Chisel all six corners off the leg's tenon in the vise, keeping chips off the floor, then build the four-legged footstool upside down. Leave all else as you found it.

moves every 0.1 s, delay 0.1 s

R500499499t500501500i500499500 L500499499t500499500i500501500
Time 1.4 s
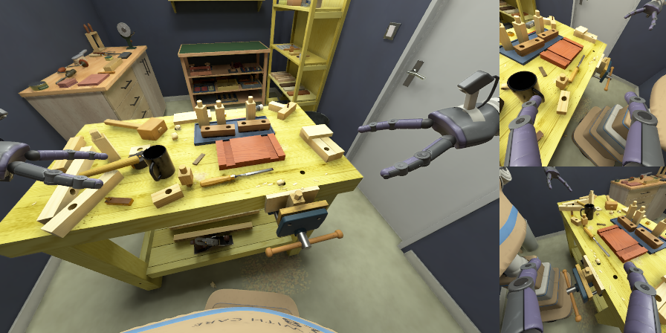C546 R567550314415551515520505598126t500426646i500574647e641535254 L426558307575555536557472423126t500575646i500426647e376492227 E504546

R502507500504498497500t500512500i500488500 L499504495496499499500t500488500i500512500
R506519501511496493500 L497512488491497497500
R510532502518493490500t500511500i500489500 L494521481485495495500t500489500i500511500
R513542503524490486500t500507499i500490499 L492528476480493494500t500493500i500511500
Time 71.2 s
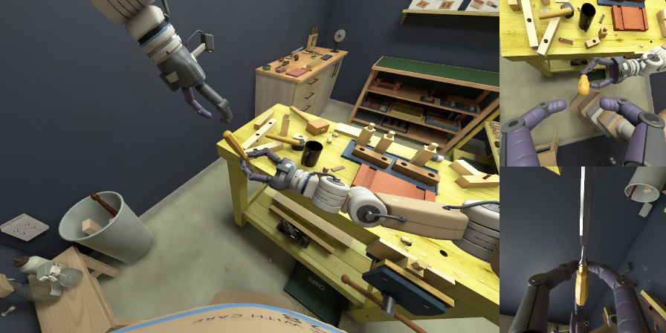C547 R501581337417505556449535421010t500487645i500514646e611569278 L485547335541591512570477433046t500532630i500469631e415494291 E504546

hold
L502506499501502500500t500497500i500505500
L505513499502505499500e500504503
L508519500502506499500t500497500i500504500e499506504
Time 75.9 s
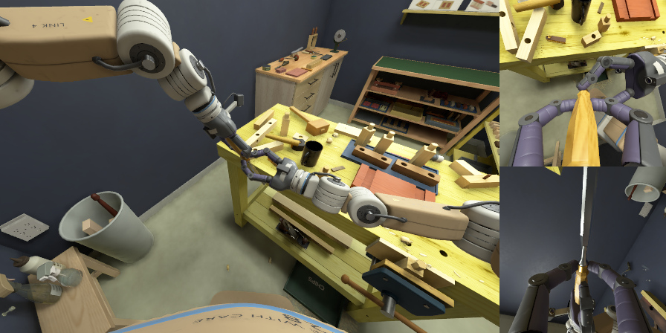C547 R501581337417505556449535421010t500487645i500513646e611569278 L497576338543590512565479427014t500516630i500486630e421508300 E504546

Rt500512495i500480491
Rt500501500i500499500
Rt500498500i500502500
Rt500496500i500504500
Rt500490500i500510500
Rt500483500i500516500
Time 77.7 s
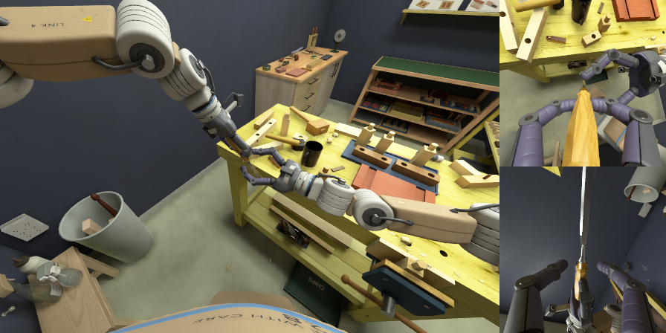C547 R505581335417505556449535421045t500469646i500530646e614569276 L497576338543590512565479427014t500516629i500486630e421508300 E504546

R532496481495503497500
R537496484489506494500e530474483
R537497488483509491500e527463489 L487497496499498505500
R535497493479511489500 L466494493496495514500
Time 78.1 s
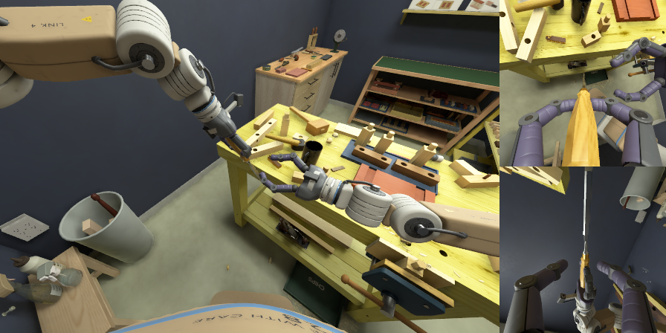C547 R519580328422517560446529421045t500469646i500530646e625563268 L497576338542590511565479427013t500516629i500486630e420508300 E504546

R531497496478512488500 L452492489494492519500
R530496499478512487500 L447492488493490521500e511471486
R530496501477513486500 L445492488493488521500e514468483
R531497501477513486500 L446492489494486520500e515472483
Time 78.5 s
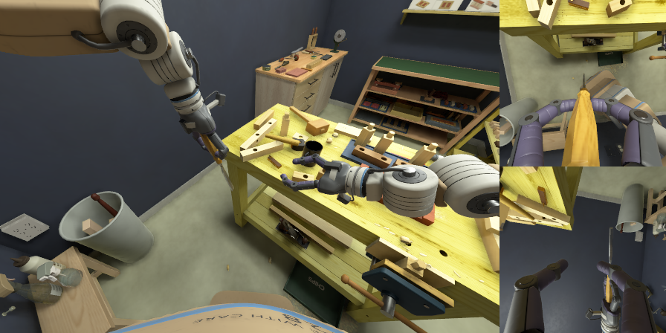C546 R533581327437548561437515424045t500469646i500530646e632544268 L476573334515599507577492437013t500516629i500486630e422499296 E504546

R532497501476514486500 L456493490495488516500e514480487
R531497501476514486500 L477496494498494509500
R530497501476514486500
R530497501476514486500
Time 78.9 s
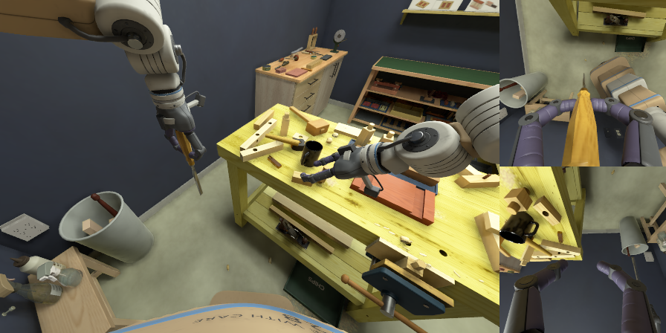C546 R548581327460577550425504434045t500469646i500530646e627524274 L462571331497600503585504448013t500516629i500486630e425490290 E504546

R527497500479512487500e476470512
R520497499484509490500e478474509
R512497499490506493500e484482506 L499498498
R505498499495503497500
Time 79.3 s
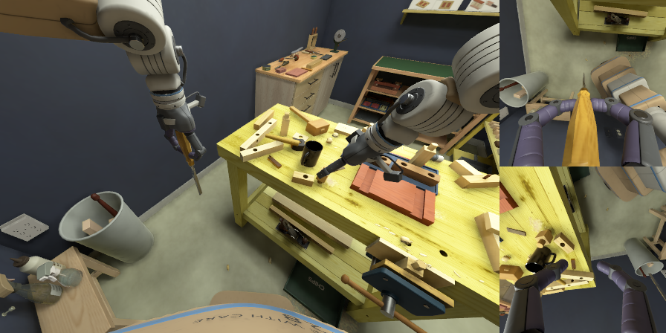C547 R559581327480593531416500446045t500469646i500530646e619513277 L462572331496600502585505448013t500516629i500486630e426490290 E504546

hold
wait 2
R499498499
hold
L499500499
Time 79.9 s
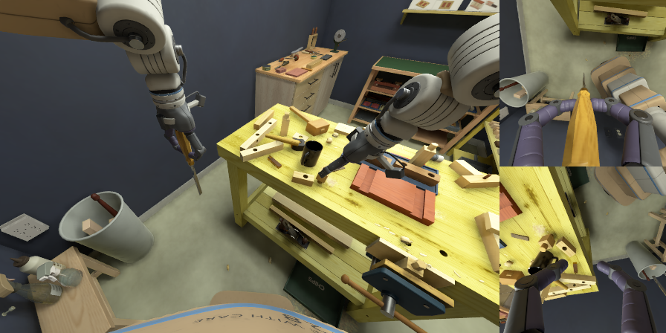C547 R560581327482594529415500448045t500469646i500530646e617510278 L462571331496600502585505448013t500516629i500486630e426490290 E504546

R499498499
hold
R499498498
hold
B500500499
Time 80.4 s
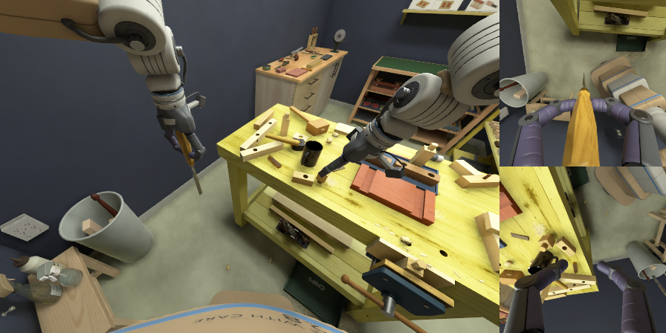C547 R559581327482594529415500448045t500469646i500530646e617510278 L462572331496600502585505448013t500516629i500486630e426490290 E504546

B498496492
B494491479
L502498497 B490485464
B487479450
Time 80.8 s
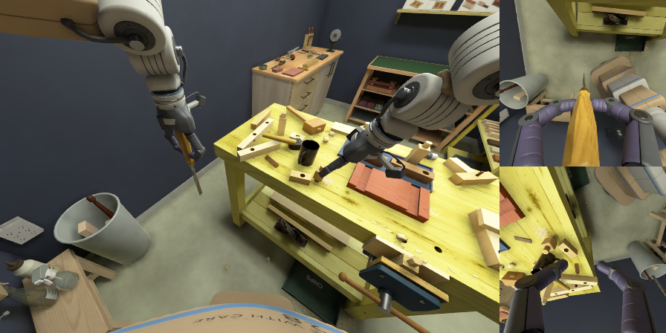C547 R560581327482594529415500448045t500469646i500530646e618510277 L462572331497600502585504448013t500516629i500486630e427490289 E504546

B484474439
B482471433
B480469427
B480470427
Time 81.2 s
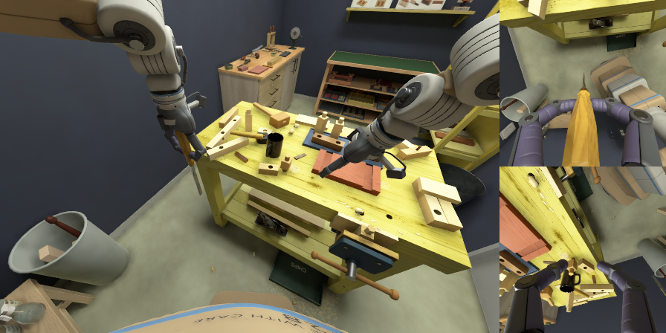C547 R560581327482594529415500448045t500469646i500530646e617510277 L462572331496600502585504448013t500516629i500486630e426490290 E504546

B480471429
B483474438
B486477448
R497499501500500499500 B489482459
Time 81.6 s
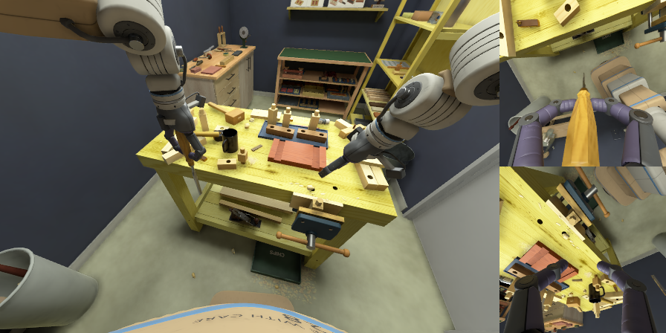C546 R559581327482594529415500448045t500469646i500530646e616510278 L462572331496600503585505448013t500516629i500486630e425490290 E504546

B493489473
B497495488
R497498499 B501495490
B504490479
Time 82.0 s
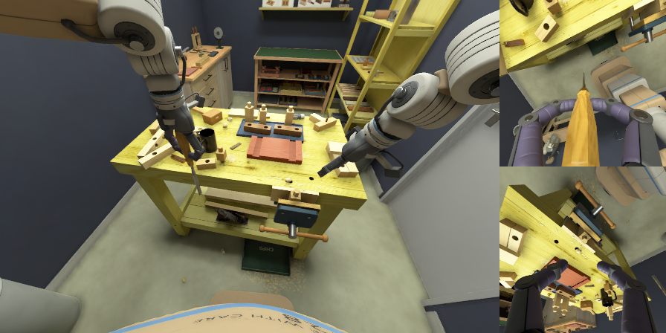C546 R559581328482594529415500448045t500469646i500530646e615510279 L461572331496600502585505448013t500516629i500486630e425490291 E504546

B506482464
B507475451
B509468439
B510464431
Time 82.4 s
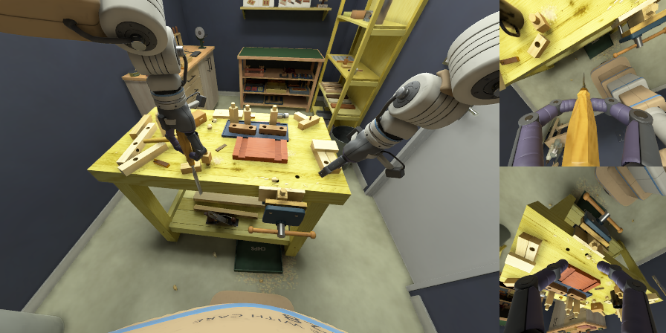C547 R560580327483594529415500448045t500469646i500530646e618510278 L463572331497600502585504448013t500516629i500486630e428490290 E504546

B511462427
B510463427
B509466432
B509468438
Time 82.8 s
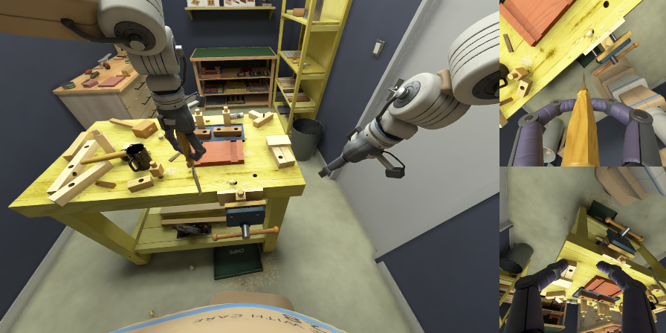C547 R559581327482594529415500448045t500469646i500530646e616510278 L462572331496600502585505448013t500516629i500486630e425490290 E504546

B508474449
B506480461
B503488477
hold
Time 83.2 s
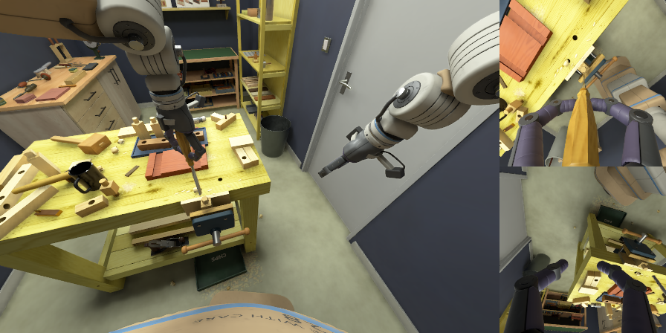C547 R559581327482594529415500448045t500469646i500530646e615510278 L461572331496600502585505448013t500516629i500486630e424490290 E504546

hold
hold
hold
hold
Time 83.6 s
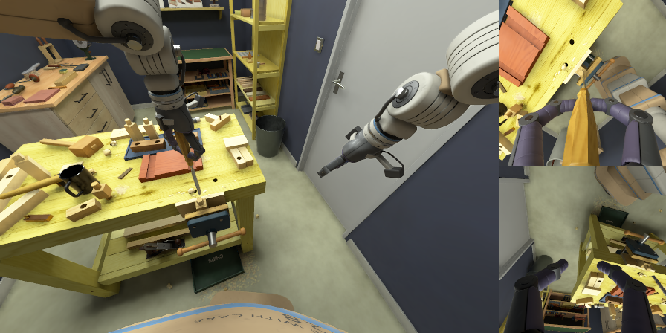C546 R559580327482594529415500448045t500469646i500530646e616510279 L462572331496600503585504448013t500516629i500486630e426490290 E504546

hold
hold
hold
E504501
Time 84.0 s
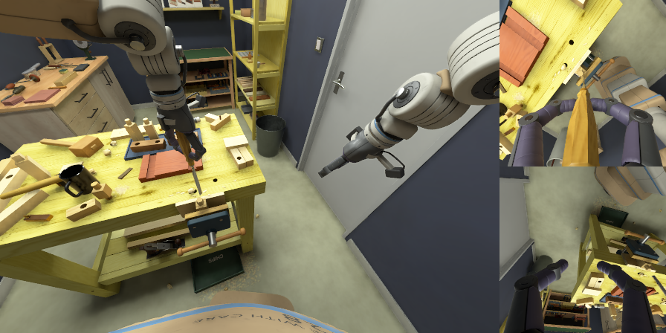C547 R559581327482594529415500448045t500469646i500530646e616510278 L462572331496600502585505448013t500516629i500486630e426490290 E504546

E519504
E538508
E548509
E538507
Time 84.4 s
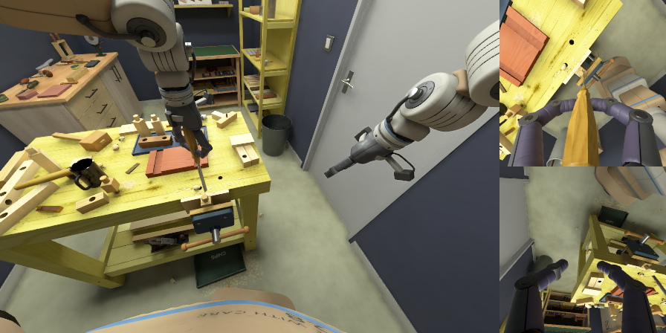C547 R565580324484594530412500453045t500469646i500530646e619510271 L468571333496600503582505442013t500516629i500486630e430490295 E507547

hold
hold
hold
hold
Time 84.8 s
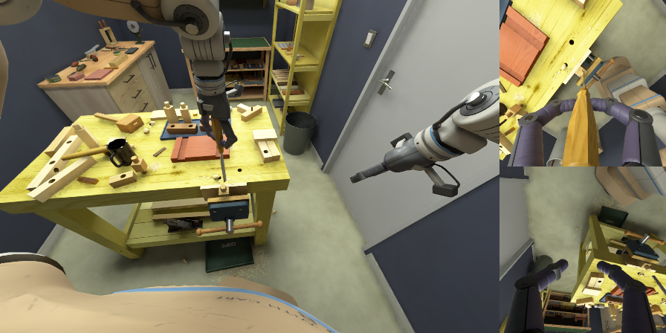C549 R577580315488594532406500465045t500469646i500530646e624509256 L482571337497600503573505432013t500516629i500486630e439489304 E515548

hold
hold
L497507498
L496515497500501499500
L496516497
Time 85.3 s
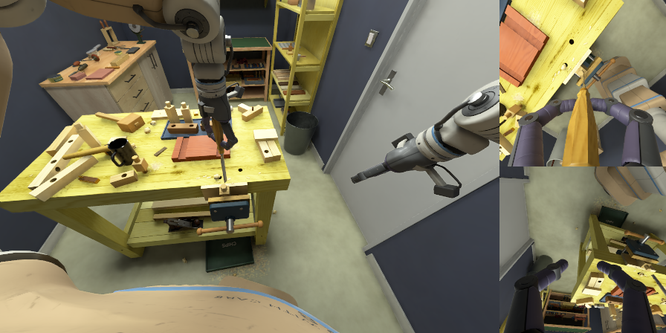C549 R577580315488594532406500465045t500469646i500530646e624509256 L482573337497600503573505432013t500516629i500486630e439490305 E515548

L497513497
L498511498
L499509498t500486492i500524483
hold
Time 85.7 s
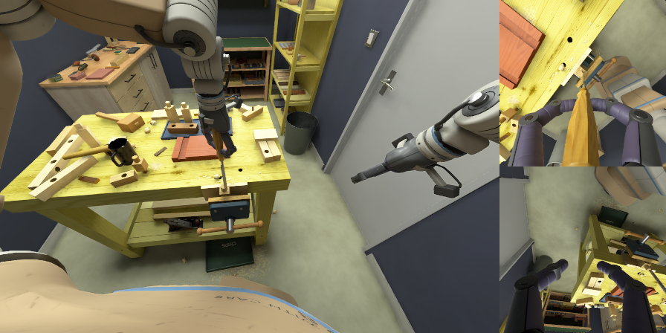C549 R578580315488594532406500465045t500469646i500530646e624509256 L481580337497600503573504432013t500516629i500486630e437493308 E515548

hold
hold
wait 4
L501498498501500501500
L501498497502500502500
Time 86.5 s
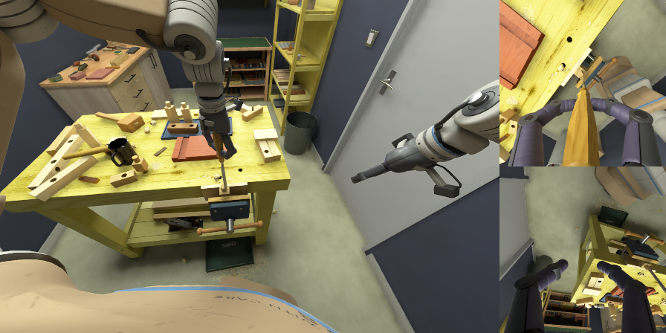C549 R578580315488594532406500465045t500469646i500530646e624509256 L481580337498600503573504432013t500516630i500487630e437494308 E515548

L501499497
L500499498
hold
hold
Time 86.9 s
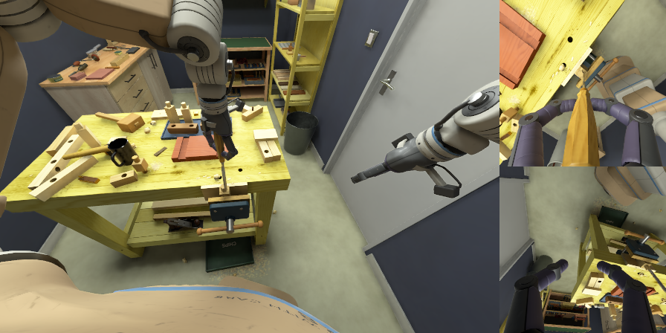C549 R578580315488594532406500465045t500469646i500530646e624509256 L482580336496600505573506432013t500516630i500487630e438493308 E515548

L498499499
L498500499
L498501499500500501500
L498501499
L499501498500500500500
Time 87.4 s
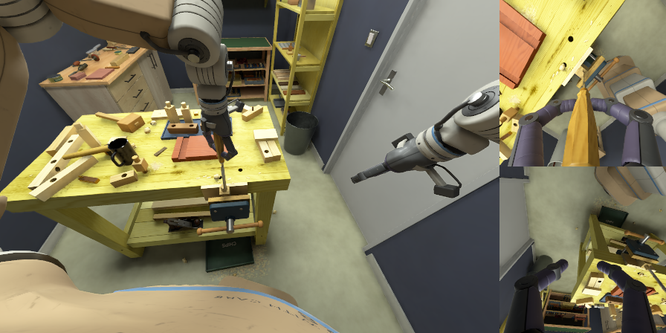C549 R578580315488594532406500465045t500469646i500530646e624509256 L482581337495600505573507432013t500516629i500487630e438494308 E515548

L499502498
L499503499
L499504499
hold
hold
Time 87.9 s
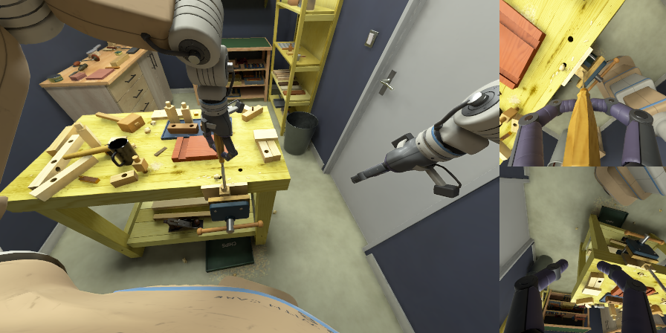C549 R578580315488594532406500465045t500469646i500530646e624509256 L482581337495600505573507432014t500516629i500487630e438494309 E515548

L499499499
L499496499
hold
hold
L499499498
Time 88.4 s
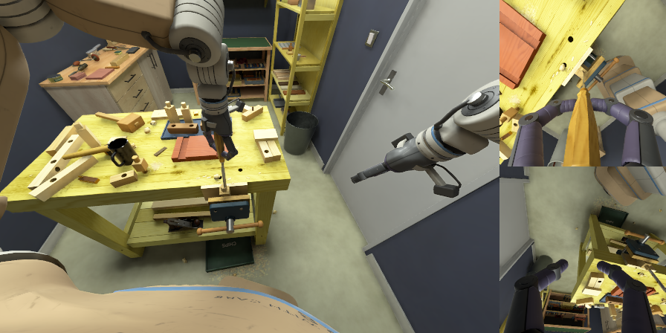C549 R578580315488594532406500465045t500469646i500530646e624509256 L482581337495600505573507432013t500517629i500487630e439494308 E515548

hold
L499501499
L499502499
hold
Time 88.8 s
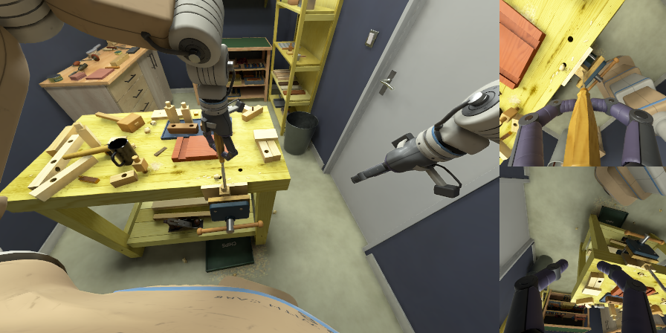C549 R578580315488594532406500465045t500469646i500530646e624509256 L482581337495600505573507432013t500516629i500487630e439494308 E515548

hold
L499498498
L500496498
L500496498
hold
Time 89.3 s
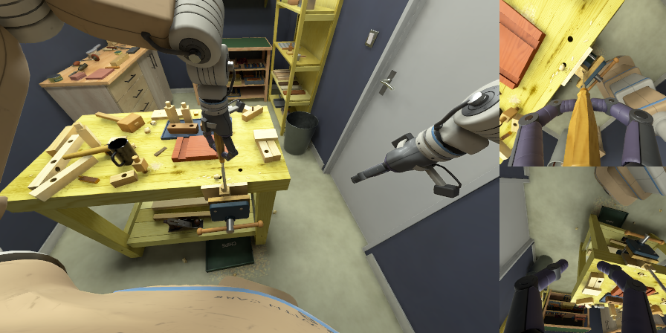C549 R578580315488594532406500465045t500469646i500530646e624509256 L482581336495600505573507432013t500517629i500487630e439494308 E515548

L499499498
L499500499
L499501499
L499502499
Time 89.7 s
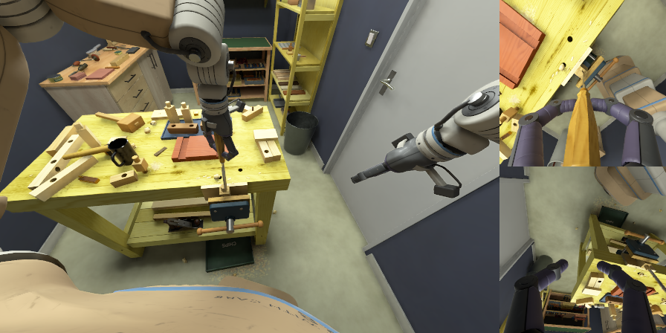C549 R578580315488594532406500465045t500469646i500530646e624509256 L482581336495600505573507432013t500517629i500487630e439494308 E515548

hold
hold
L498503499
L497506498
L496508498
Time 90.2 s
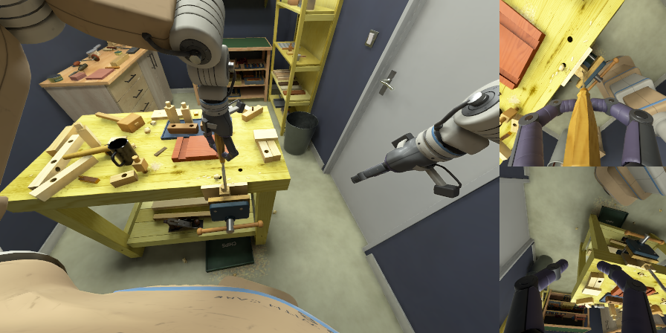C549 R578580315488594532406500465045t500469646i500530646e624509256 L482581336495600505573507432014t500517629i500487630e439494308 E515548

L496510498
L496512499t500485492i500523486
L496513499
L496515500
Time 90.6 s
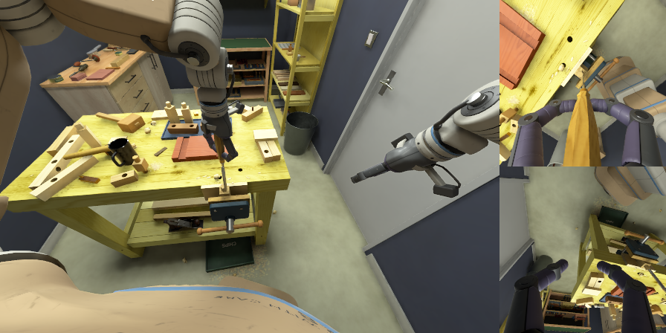C549 R578580316488594532406500465045t500469646i500530646e623510257 L482582337496600505573507432014t500516628i500486629e438494309 E515548

L496516500
L496517499
L496518499
L496519499
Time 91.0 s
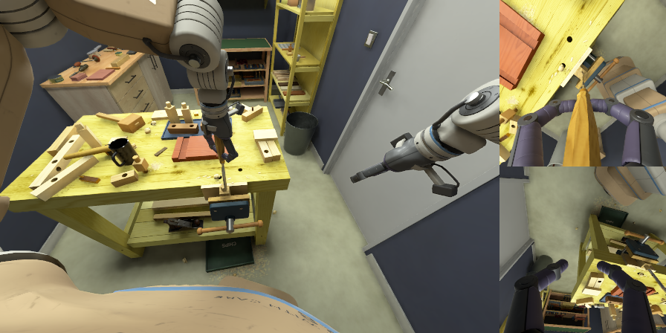C548 R577580316488594532406500465045t500469646i500530646e623510258 L482583337496600505573507432014t500516628i500486629e438495310 E515548

L496519499
hold
L495516499
L495515499
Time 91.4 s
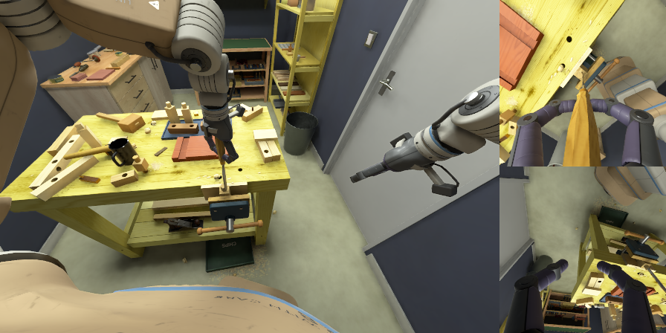C548 R577580316488594532406500465045t500469646i500530646e623510258 L482584337496600506573507432014t500516628i500486628e438496311 E515548

hold
hold
L496514498
L496516499
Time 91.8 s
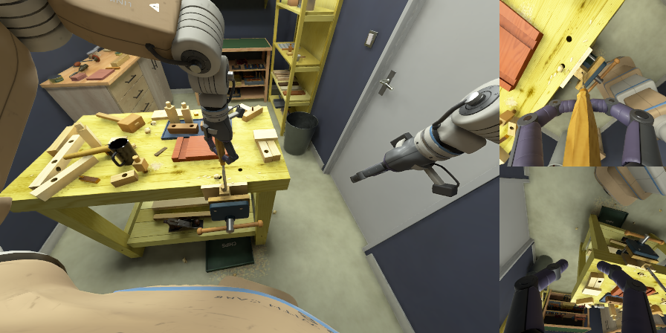C548 R577580316488594532406500465045t500469646i500530646e623510258 L482585337496600505573507432014t500516628i500486629e438496311 E515548

L496517499
L495518499
L495518499
L495519499
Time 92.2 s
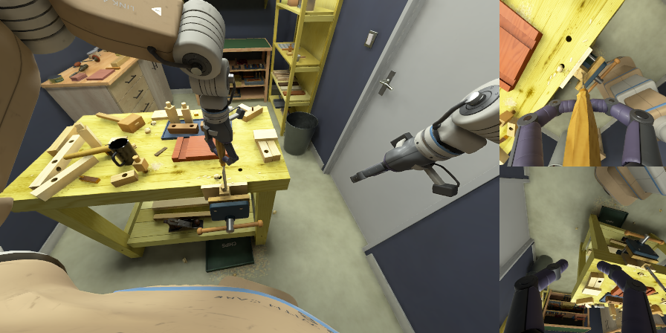C548 R577580316488594532406500465045t500469646i500530646e623510258 L482586337496600505573507432014t500516628i500486628e438497311 E515548

L495519499
L495519499
L495518499
L495516499
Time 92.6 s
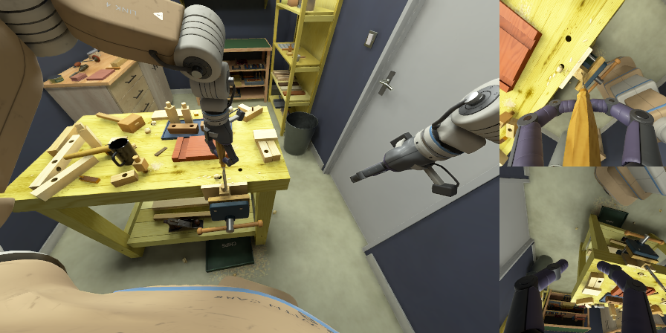C548 R577580316488594532406500465045t500469646i500530646e623510258 L482588337496600505573507432014t500516627i500486628e438498312 E515548

L496507498
L497497498
L498484498
L500474498500497500500
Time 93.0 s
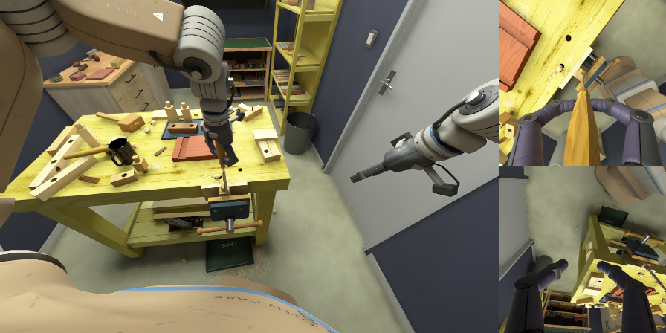C549 R577580316488594532406500465045t500469646i500530646e623509257 L482587337496600505573506432014t500516628i500486630e438497311 E515548

L501476500500485500500
L501486502500471500500
L501494505500463500500e512502501
L501499506500459500500e513501500
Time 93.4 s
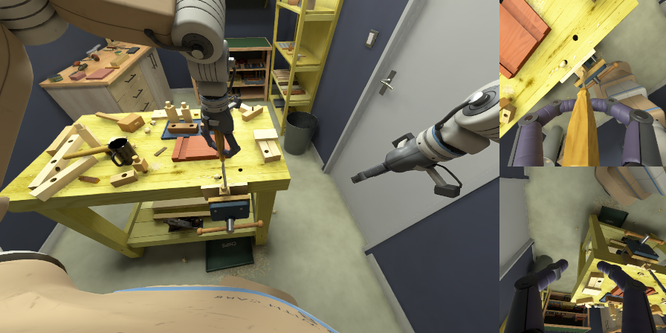C549 R578580315488594532406500465045t500469646i500530646e624509256 L482579337495600503586506449013t500516629i500486630e439494309 E515548

L500500506500458500500
L499500505500460500500e509506502
L499500504500467500500e508504501
L498500503501476500500e506503501
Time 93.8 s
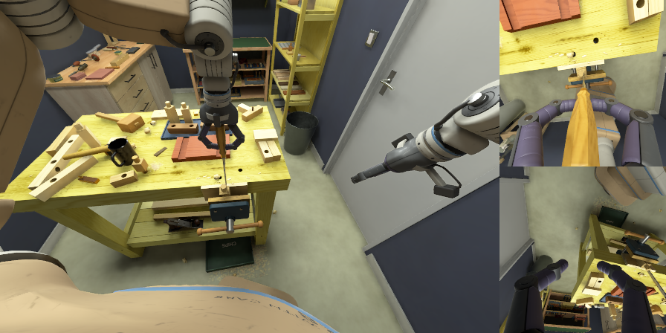C549 R577580315488594532406500465045t500469646i500530646e624509256 L483579340494600499600506506013t500516629i500486630e443495309 E515548

L499500500501487500500
hold
hold
L500500498
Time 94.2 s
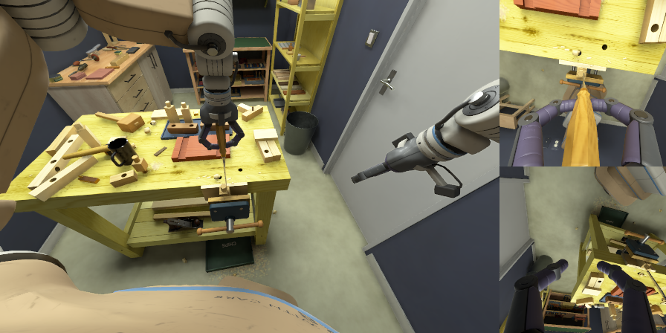C549 R578580315488594532406500465045t500469646i500530646e624509256 L483580341494600499595506529013t500516629i500486630e444496309 E515548

L500501498
L500501498
L500501499
L499502499
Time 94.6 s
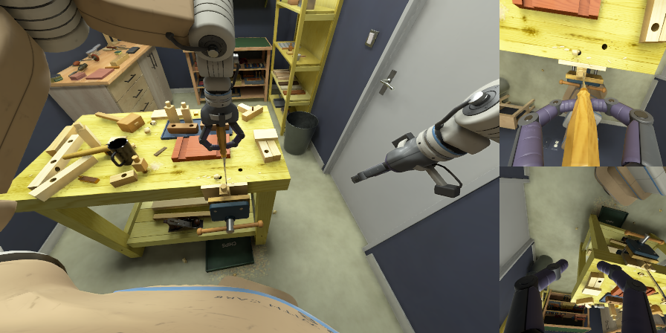C549 R578580315488594532406500465045t500469646i500530646e624509256 L483580341494600499596506529013t500516629i500486630e444496309 E515548

L499502499
hold
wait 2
L497504498
L496508496
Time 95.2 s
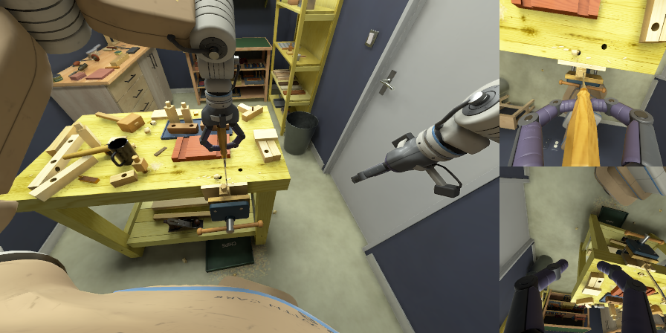C549 R578580315488594532406500465045t500469646i500530646e624509256 L483581341494600499596506529014t500516629i500486630e444497310 E515548

L496511496
L496514497
L495516498
L495517498
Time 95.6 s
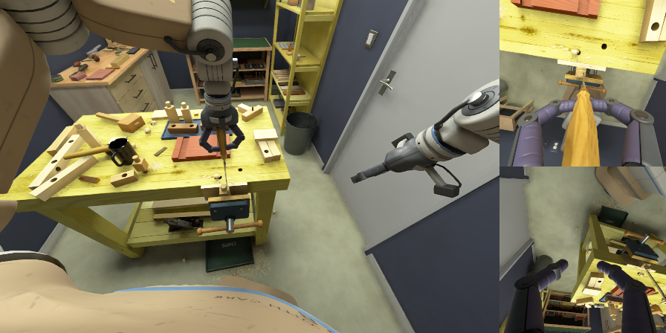C549 R577580316488594532406500465045t500469646i500530646e623510257 L483582341494600500596505529014t500516628i500486629e443497311 E515548

L495518499
L496519499
L496519499
L496520498
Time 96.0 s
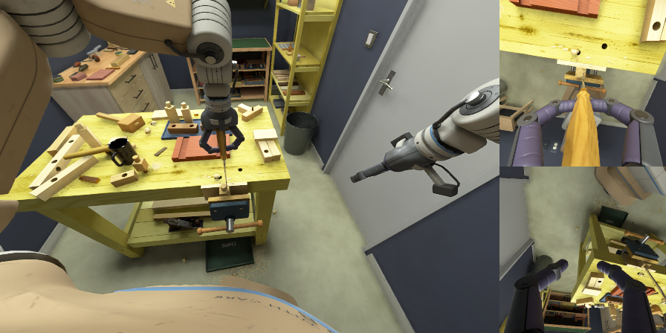C548 R577580316488594532406500465045t500469646i500530646e623510258 L483583341495600500596505529014t500516627i500486629e442498312 E515548

L496520498
L495520498
L495520498
L495520498
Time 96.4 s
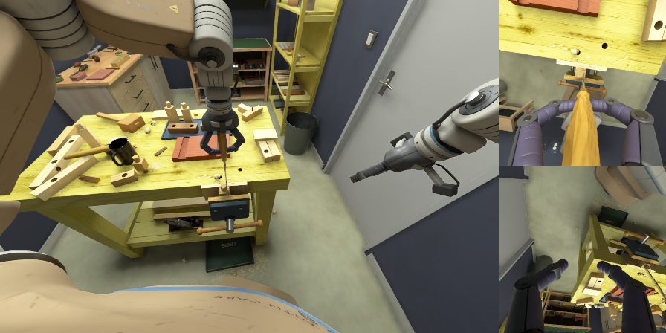C548 R577580316488594532406500465045t500469646i500530646e623510258 L483585341494600500596505529014t500516627i500486629e443499312 E515548

L496519498
hold
hold
hold
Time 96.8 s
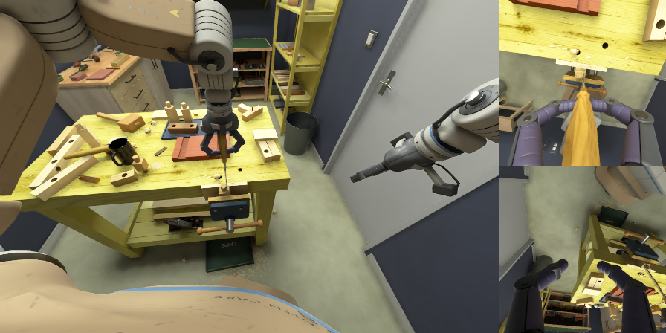C548 R577580316488594532406500465045t500469646i500530646e623510258 L483586341495600500596505529014t500516627i500486629e442500312 E515548

L496516498
L496517498
L495517498
L495518498
